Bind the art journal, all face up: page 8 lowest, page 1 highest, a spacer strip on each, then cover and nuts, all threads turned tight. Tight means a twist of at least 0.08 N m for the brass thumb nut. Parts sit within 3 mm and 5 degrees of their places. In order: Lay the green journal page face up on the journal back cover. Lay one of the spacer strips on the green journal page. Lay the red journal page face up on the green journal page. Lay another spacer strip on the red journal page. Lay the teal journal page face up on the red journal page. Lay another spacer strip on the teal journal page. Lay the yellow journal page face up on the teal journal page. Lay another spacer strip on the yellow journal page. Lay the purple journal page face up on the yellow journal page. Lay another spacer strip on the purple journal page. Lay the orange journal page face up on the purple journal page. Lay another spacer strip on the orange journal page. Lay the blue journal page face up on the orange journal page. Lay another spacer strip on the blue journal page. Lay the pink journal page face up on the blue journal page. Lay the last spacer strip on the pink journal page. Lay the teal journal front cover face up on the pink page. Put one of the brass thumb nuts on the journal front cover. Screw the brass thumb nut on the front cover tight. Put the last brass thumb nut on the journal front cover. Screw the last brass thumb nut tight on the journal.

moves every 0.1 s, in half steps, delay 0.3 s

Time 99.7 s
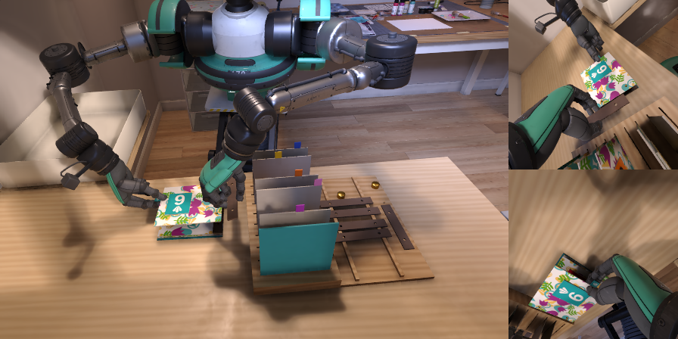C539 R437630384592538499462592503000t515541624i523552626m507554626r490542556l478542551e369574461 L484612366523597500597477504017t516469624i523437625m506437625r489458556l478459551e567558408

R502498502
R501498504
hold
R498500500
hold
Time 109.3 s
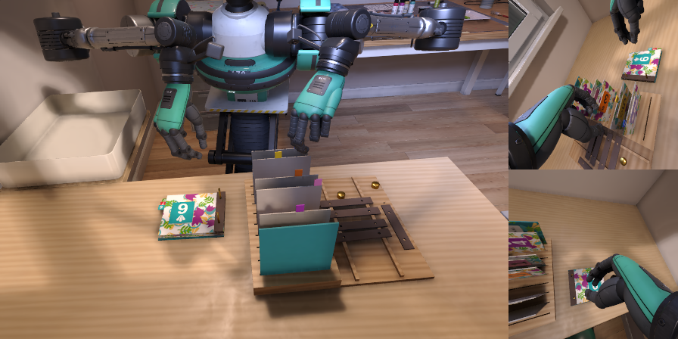C539 R469590383529595509451523416012t515533624i524560625m507560625r490540566l479539560e391548435 L530587381505600501557496582028t515474624i524432625m506432625r490460566l478461559e611556447

R581490507483468516500 L583518507498462500500
R586496508483468516500e566476474 L571534505498462502500
R590500507483466516500e568476475 L550556504496462501500
R592502509481466514500 L531574502496462501500
R592508509481468514500 L515592501496464501500
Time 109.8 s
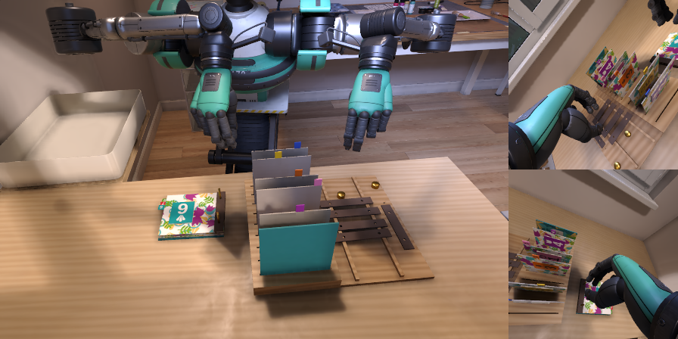C539 R488587384513599501476504403012t515533624i524560625m507560625r490540566l479539560e405543428 L552591384502600501526499596028t515474624i524432625m506432625r490460566l478461559e617563465

R586512508483470514500 L506602501498468502500
R561532507488478511500 L500604502498478502500
R533546503493488506500 L498598500498486500500
R513536501498494500500 L498584500498492500500
R502514500 L498566500
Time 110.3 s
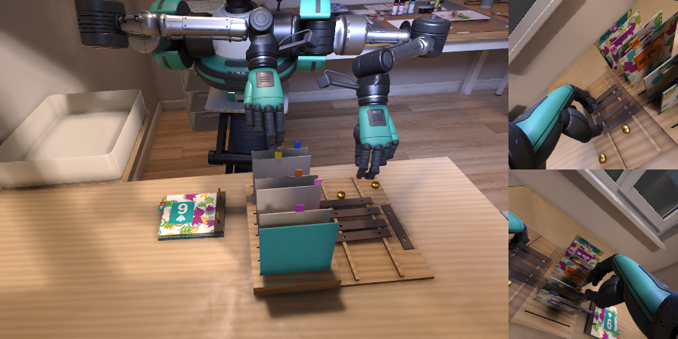C539 R509590385501599489503489401012t515533624i524560625m507560625r490540566l479539560e423540423 L557614383500600499498501600028t515474624i524432625m506432625r490460566l478461559e617566469

L498536502
L500512502
hold
hold
hold
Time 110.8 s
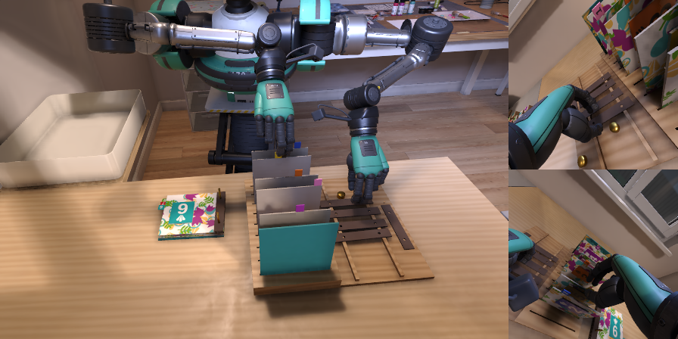C539 R511595385501599488506488401012t515533624i524560625m507560625r490540566l479539560e424542423 L557628384500600498494502600028t515474624i524432625m506432625r490460566l478461559e617567467

hold
hold
R498500500 L500498500
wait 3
R502508500 L498514502502500498500
R502518500498502502500 L499528504
R502526500 L498530502
R502524500500500500500 L500518502
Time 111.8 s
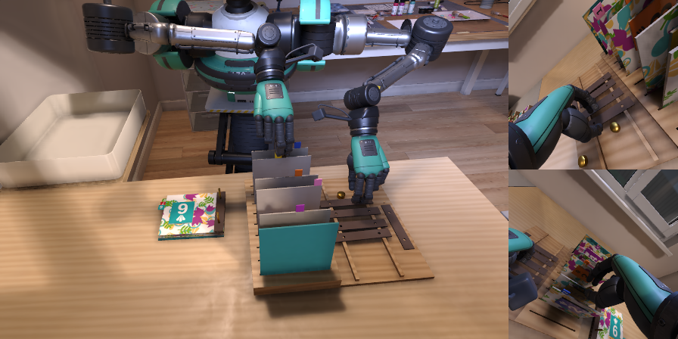C539 R510595385501599488505488401012t515533624i524560625m507560625r490540566l479539560e424542422 L557628383500600498494502600028t515474624i524432625m506432625r490460566l478461559e617567467

R500520500 L499508504
R498514498 L500502508
R500508500 L500500510
R500502500 L500498508
L498496502
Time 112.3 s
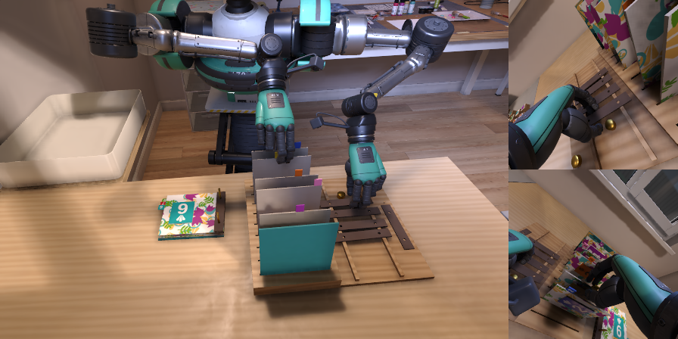C539 R511601385501599488505488401012t515533624i524560625m507560625r490540566l479539560e425544422 L557633384501600499494501600028t515474624i524432625m506432625r490460566l478461559e617567466

L499496496
L499500494
L500506498
L500508500
hold
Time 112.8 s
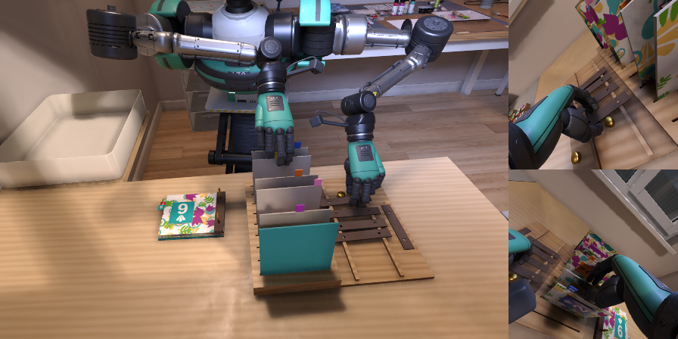C539 R511601384501599488505488401012t515533624i524560625m507560625r490540566l479539560e425544422 L557632385501600499494501600028t515474624i524432625m506432625r490460566l478461559e617567467

hold
hold
R500500498t500505500i500496500m500495500 L500500500t500495500i500504500m500505500
R501500496
Rt500505500i500495500m500495500 Lt500495500i500504500m500505500
R502498498t500504500i500495500m500495500 L500500500t500495500i500504500m500505500
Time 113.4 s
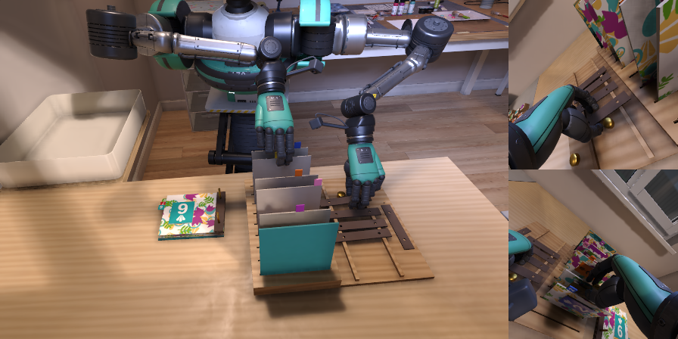C539 R510601384501599488505488401012t515534624i524560625m507560625r490540566l479539560e425544422 L557634385501600499494501600028t515474624i524432625m506432625r490460566l478461559e617567466

Rt500504500i500495500m500495500 Lt500498499i500501500m500501499
R500494500m499498500 Lt501492497i499502499m500503498r500500499l501500499
R500480500t500507497i499498499m499498498l500500499 Lt501487496i499505498m500505497r500500497l501500497
R496466501t501513494i498496497m499495496r500500497l501500497 Lt502486496i499506498m499506498
R484450501t502517493i498494497m499492496 Lt501487496r500500497
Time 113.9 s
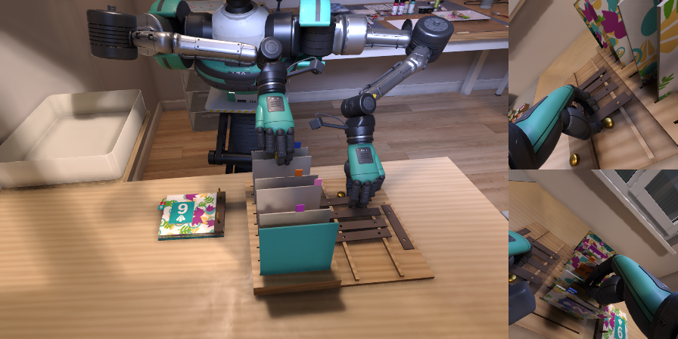C539 R511601384501599488505488401000t515539625i524553626m507553626r490540566l479539560e425544422 L557634385501600499494501600020t515471625i524436625m506437625r490460566l478461559e617567466

R465444501i498493497r500500497 Lr500500497l501499498
R436444497r500500497l501500497 Lm500507497l501499498
R411452497m500493496 Lr500500497l500499498
R394464494r500500497
R388476491502502500500r499500497l500500498 Lr500499497l500500498
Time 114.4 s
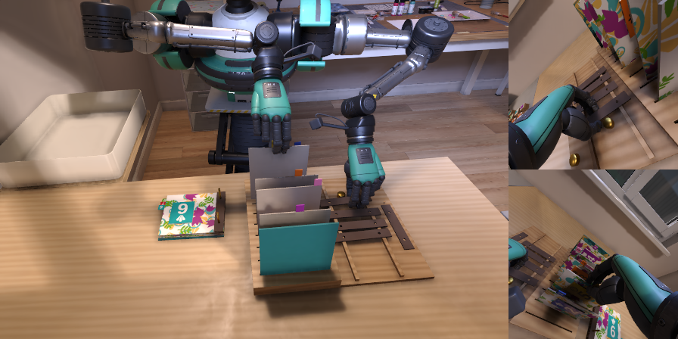C539 R506591384501599488505488401000t515541624i524554625m506553625r490540563l479539557e418540425 L557634385501600499494501600018t515469624i523436625m506437625r490460561l479460556e617567466

R386484486507506494500
R393488480512510491500 Lr500499498l500499498
R419490476519514486500t501514494r500501498l500501499
R444494475525518482500 L500498500
R462496473526522480500 L502486500r500499499l500499499
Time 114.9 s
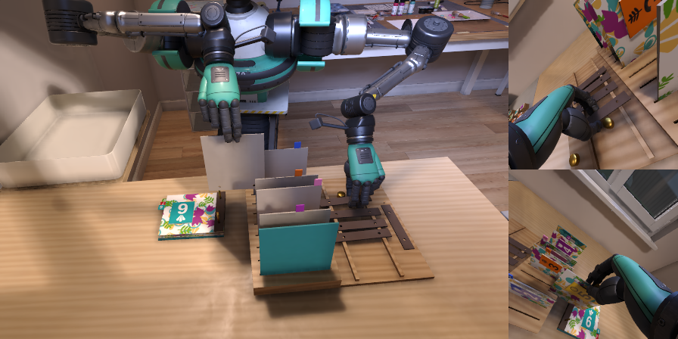C539 R477583381505600492501492400000t515541624i524554625m506553625r490540558l479539553e393542436 L557634385501600499494501600018t515469624i523436625m506437625r490459558l478459552e617567466

R465498473526522480500r500501499l500501499 L502468500
R466498475526522480500 L504440501
R464500477526522478500 L506418501500502500500
R463504479524524478500r500501499l500501499 L507402503502510498500
R463510481524524478500 L506394501503516497500
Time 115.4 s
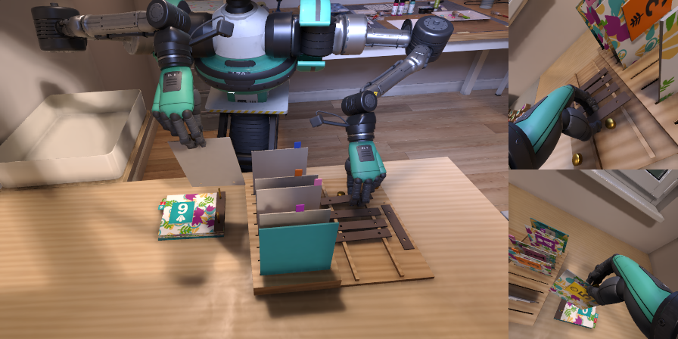C539 R467582376520597510486513402000t515541623i523553625m506553625r490541557l478541552e388546438 L557630385501600499494501600018t515469624i523436625m506437625r490458556l478458551e617567468

R464512483524524478500 L504388499503526497500
R462516486524522478500 L498390498503532497500
R463518488524522478500 L483400496505536497500
R461522490524524478500 L468416493505538497500
R461522492524524478500e486512511 L448440487505538497500
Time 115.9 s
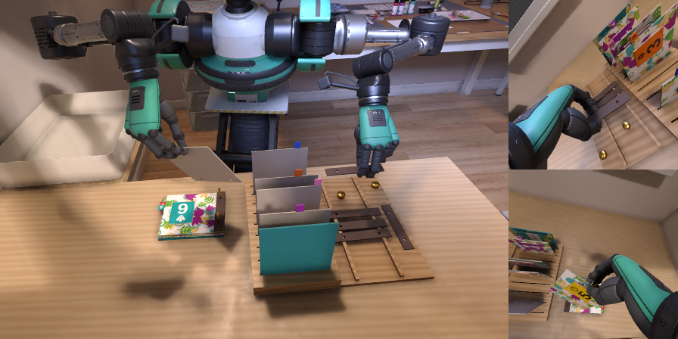C539 R458584371542588523471537412000t515541623i523553625m506553625r490542556l478542551e384551440 L559604385503600500508500600018t515469624i523436625m506437625r490458556l478458551e618565471

R464524493524524478500e485516514 L431462482505538495500
R464526495522524479500 L413480478505538495500
R467532499524524478500 L403492476505540497500t500488497r499499499e466472409
R468536503524524478500 L396500475505538497500e458470409
R468536505524522478500 L396500475503538497500e450474410
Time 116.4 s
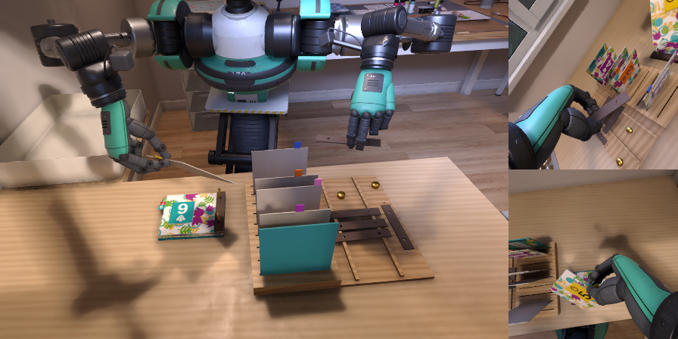C539 R450589369563572529464561429000t515541623i523553625m506553625r490542556l478542551e381556443 L547587382507600503540494592017t515469624i523436625m506437625r490458556l478458551e614561454

R469540509524522478500 L399502477503538497500e443478414
R469538509524524478500 L398500475503538497500e438478419
R472536510524524478500 L398498475503538497500
R474540514524524478500 L397502477505538497500
R479538515522522479500 L399500477503538497500
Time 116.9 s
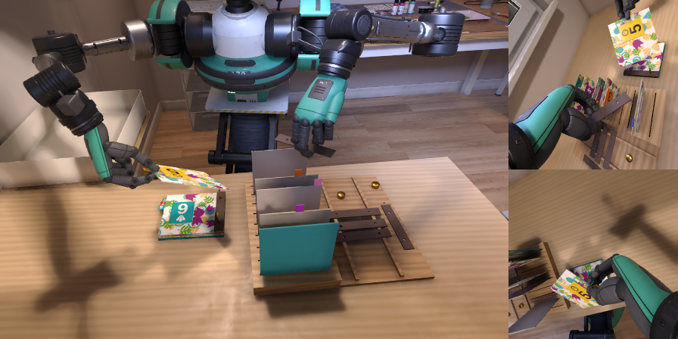C539 R442598370581552527465580452000t515541623i523553625m506553625r490542556l478542551e376563447 L521587376512599504568489572018t514469624i523436625m506437625r489457556l478458551e601554431

R479538517522522479500 L403504476503538497500
R482538520522522481500 L414516480503538497500
R484538522522522481500 L427530485503536497500
R486536521521520481500 L448546489503536497500e447518471
R488536521521520481500 L463558492503534497500e458522478
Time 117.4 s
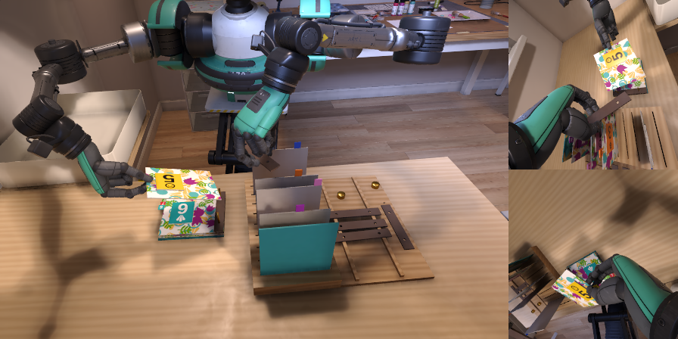C539 R436608374595528516475594478000t515541623i523553625m506553625r490542556l478542551e372569453 L493588369518598504589483542018t514469624i523436625m506437625r489457556l478458551e580552414

R488534521519520482500 L478572494503534497500e470530484
R489534517517518484500 L487578499503532497500e479536488
R492530512510510490500 L494574499503528497500e484534491
R497526505 L498562498502522498500
R500516502502500500500 L500536500
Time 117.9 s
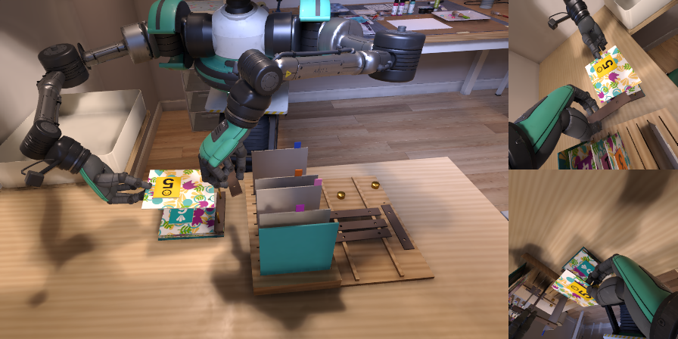C539 R433616378599512503488599497000t515541623i523553625m506553625r490542556l478542551e369574460 L484602366521598501597479515018t514469624i523436625m506437625r489457556l478458551e569559408

R502508500
R500502502500500500500
R500500502 L500498500500500500500
L500498500
hold
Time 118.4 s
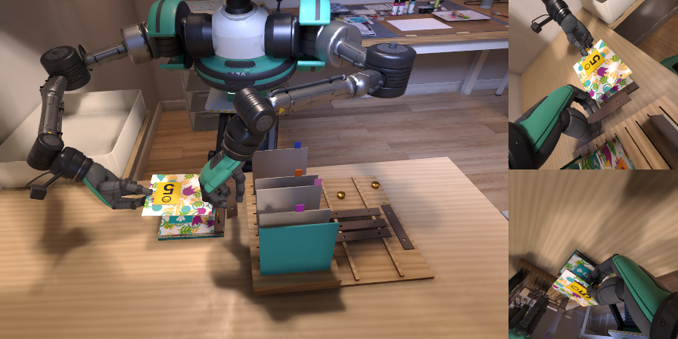C539 R433621379600509501491600501000t515541623i523553625m506553625r490542556l478542551e369575460 L484612366523597500597477503018t514469624i523436625m506437625r489457556l478458551e568563407

R502500500
R512504499498502498500
R522508499493502497500t500514495r499501500
R527510500493502497500
R523508501494502499500
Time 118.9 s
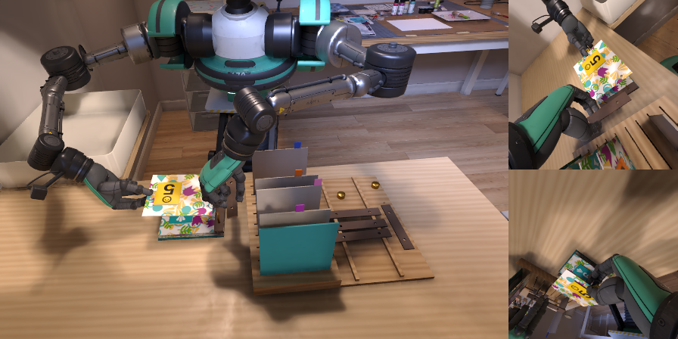C539 R434621379600509500491600500000t515541623i523553625m506553625r490542556l478542551e369576461 L484612366523597500597477503018t514469624i523436625m506437625r489457556l478458551e567563407

R513512501
R504514501e502498498
R500510500
R500502500
hold
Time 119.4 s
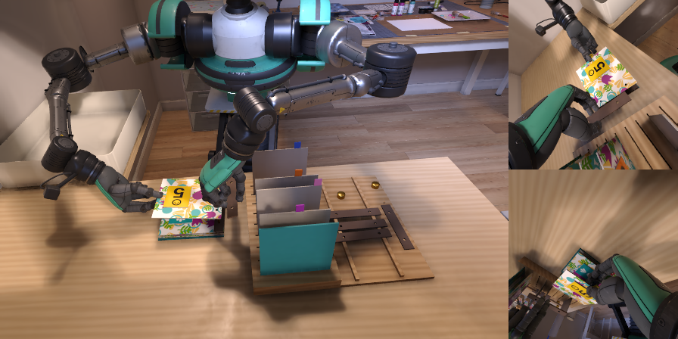C539 R438624379600508499492600496000t515541624i523553625m506553625r490543556l478542551e369577461 L484612366523597500597477503018t514469624i523436625m506437625r489457556l478458551e567563407

hold
R500504500501500496500
R500510500502500491500
R500512502
R500510502502500498500
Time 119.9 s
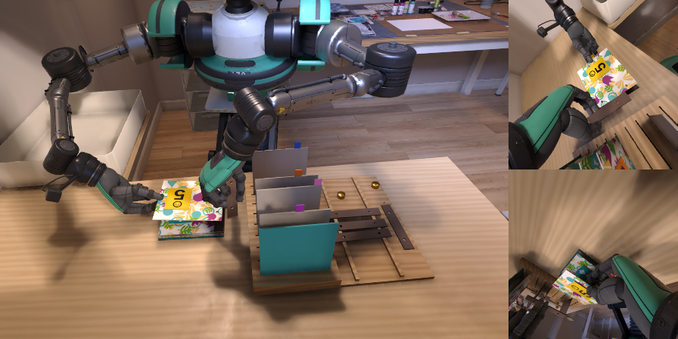C539 R438625379600507499492600496000t515541624i523553625m506553625r490543556l478542551e369577460 L484612366523597500597477503018t514469624i523436625m506437625r489457556l478458551e567563407

R500506502
R502504500500500502500
R502502500
R500500498500500502500
R498500500500500502500
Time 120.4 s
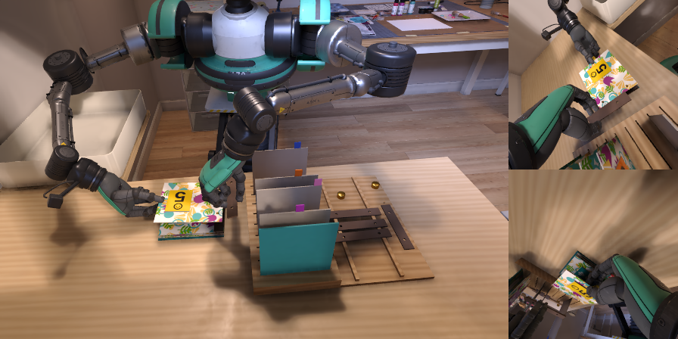C539 R438627379600505499495600498000t514541624i523553625m506553625r490543556l478542551e370578460 L484612366523597500597477503018t514469624i523436625m506437625r489457556l478458551e567563407

hold
R501500504500500502500
R501500504499500504500
R500500502499500506500
R502498500500500508500
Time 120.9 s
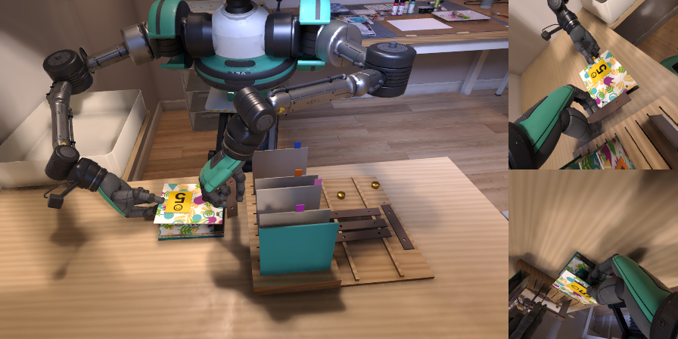C539 R438628379600507499493600498000t514541624i523553625m506553625r490543556l478542551e370578460 L484612366523597500597477503018t514469624i523436625m506437625r489457556l478458551e567563407

R502498500501500512500
R504498499499500516500
R502498500498500521500
R502500500499500525500
R500502500500500527500
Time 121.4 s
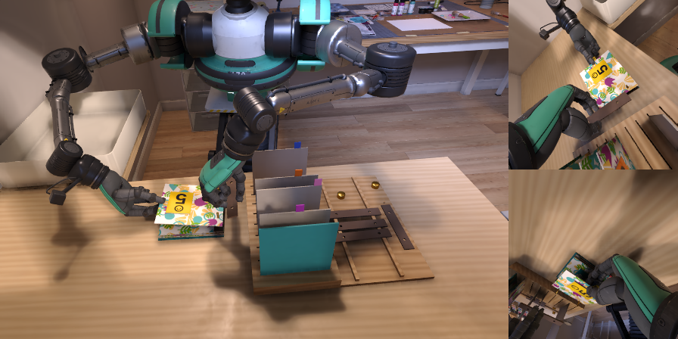C539 R438628379599516499484599498000t514541624i523553625m506553625r490543556l478542551e370576459 L484612366523597500597477503018t514469624i523436625m506437625r489457556l478458551e567563407

R500502500500500527500
R500500500500500518500
hold
hold
R500500502500500510500t501511496i499495498m500495498
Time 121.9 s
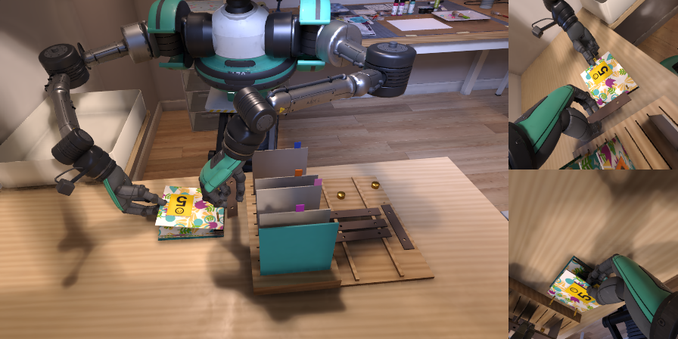C539 R438629379594535499465593497000t514541624i523553625m506553625r490543556l478542551e370573458 L484612366523597500597477503018t514469624i523436625m506437625r489457556l478458551e567563407

R500502502499500523500t500504499i500498499m500498499
R502500502498500531500t500499500i500501500m500501500
R502500502500500529500t500499500i500501500 L498500502
R504500499499500525500t500498500i500502500m500501500 L491502508501502506500
R500502500500500518500t500498500i500502500m500502500 L483504516501502512500
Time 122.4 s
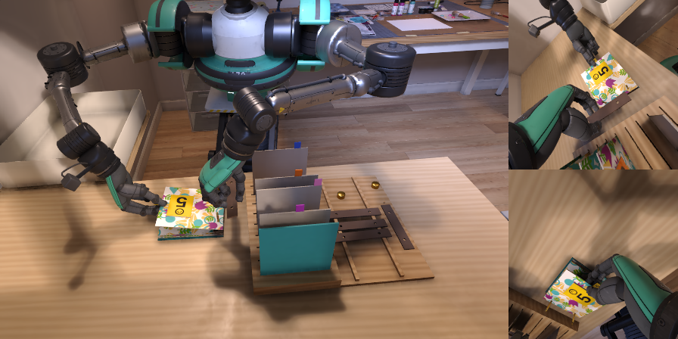C539 R438630379588547499453588497000t515540624i524554625m506554625r490543556l478542551e371571456 L484612366523597500597477503018t514469624i523436625m506437625r489457556l478458551e567563407

R494500501501500512500t500496500i500503500m500504500 L472506524500502518500t502488496i499507498m500506498
R486496501m500503499e498490502 L464510532501504524500
R473492500t500498500e492490512 L461512537502504526500
R461486500e489490517 L466512532501504524500
R459470509501500506500 L480518521501502516500
